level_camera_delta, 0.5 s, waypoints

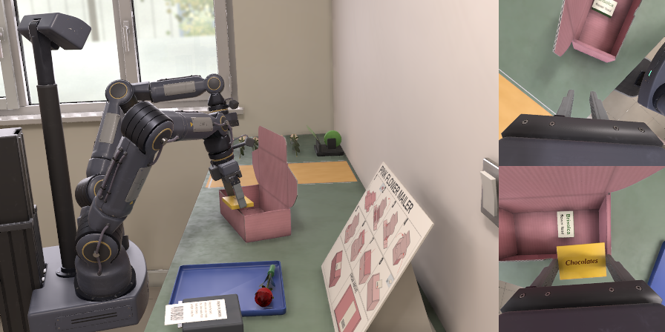R -63 489 1553, 24 97 9, 35 0 -94, 89. L -101 420 1886, 12 98 -17, -82 0 -57, 30. Base. Camera 602, -1 25 97, 100 5 0

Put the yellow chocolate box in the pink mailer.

R522503629500501500497 L500500500500500500500 B500500500
